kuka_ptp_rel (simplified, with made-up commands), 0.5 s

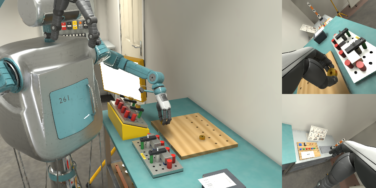R joints 126 40 -61 77 81 -115 34, 452 -281 660, 0 0 -100, 100 0 0, 96, tips 15 -12 123, 21 106 124, 4 106 125. L joints -49 56 33 118 80 -48 -33, 285 426 113, 0 1 -100, -86 51 0, 21, tips 15 -28 124, 24 -63 125, 6 -64 125. Torso joints 442. Base. Camera 896 -704 767, -51 78 -37, 84 54 -2

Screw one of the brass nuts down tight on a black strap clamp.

L: PTP_REL {A1 5.86, A2 -3.86, A3 -12.74, A4 19.20, A5 -25.87, A6 -5.48, A7 26.84}
L: GRIP(5.8)
